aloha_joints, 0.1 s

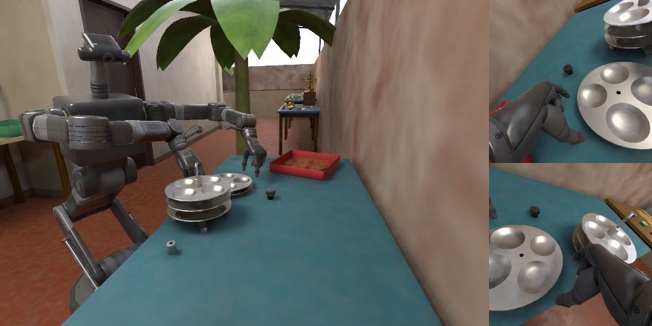R joints 101 -1 -98 101 -128 93 -53, 467 115 54, 7 19 -98, 94 -34 0, 56, tips 14 -1 125, 15 96 126, 6 44 74, -10 41 66, -21 39 60. L joints 89 71 -83 97 93 -49 7, 545 329 53, -7 -19 -98, -94 34 0, 56, tips 15 2 124, 15 -96 125, 6 -44 74, -10 -40 66, -22 -39 59. Torso joints 176. Base. Camera 1155 -502 407, -58 76 -30, 80 60 -3
[1.546, 1.238, -1.455, 1.686, 1.631, -0.847, 0.115, 0.59, 0.015, 0.002, 0.124, 0.015, -0.096, 0.125, 0.006, -0.044, 0.074, -0.010, -0.040, 0.066, -0.022, -0.039, 0.059, 1.759, -0.010, -1.718, 1.759, -2.232, 1.626, -0.923, 0.58, 0.014, -0.001, 0.125, 0.015, 0.096, 0.126, 0.006, 0.044, 0.074, -0.010, 0.041, 0.066, -0.021, 0.039, 0.060, 0.176, 0.000, 0.000, 0.000]

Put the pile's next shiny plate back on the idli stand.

[1.541, 1.235, -1.457, 1.688, 1.626, -0.840, 0.118, 0.58, 0.015, 0.002, 0.124, 0.015, -0.096, 0.125, 0.006, -0.044, 0.074, -0.010, -0.040, 0.066, -0.022, -0.039, 0.059, 1.753, -0.013, -1.724, 1.754, -2.237, 1.622, -0.921, 0.58, 0.014, -0.001, 0.125, 0.015, 0.096, 0.126, 0.006, 0.044, 0.074, -0.010, 0.040, 0.066, -0.021, 0.039, 0.060, 0.176, 0.000, 0.000, 0.000]
